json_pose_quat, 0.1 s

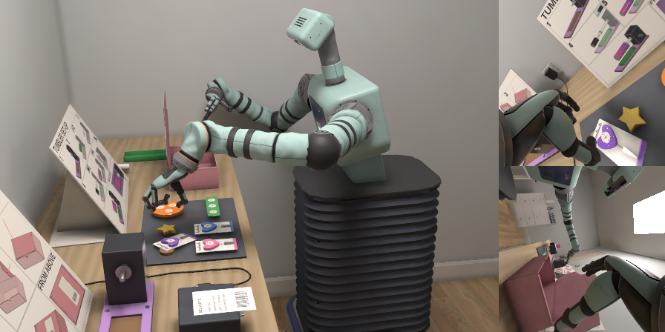R 487 -246 147, 50 62 -60, -20 76 62, 81, tips 13 -10 103, 18 89 104, 3 90 105. L 623 409 99, 0 6 -100, -97 -23 -2, 33, tips 13 -8 92, 13 -71 93, 5 -37 63. Base. Camera 563 1688 690, -11 -93 -36, -99 12 -3
{"right": {"position": [0.487, -0.246, 0.147], "rotation": [0.283, -0.002, 0.895, 0.346], "gripper": 0.081, "thumb": [0.013, -0.010, 0.103], "index": [0.018, 0.089, 0.104], "middle": [0.003, 0.090, 0.105]}, "left": {"position": [0.623, 0.409, 0.099], "rotation": [0.025, -0.784, 0.620, 0.020], "gripper": 0.033, "thumb": [0.013, -0.008, 0.092], "index": [0.013, -0.071, 0.093], "middle": [0.005, -0.037, 0.063]}, "base": [0.000, 0.000, 0.000]}

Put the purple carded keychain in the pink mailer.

{"left": {"position": [0.623, 0.413, 0.094], "rotation": [0.025, -0.700, 0.714, 0.021]}}
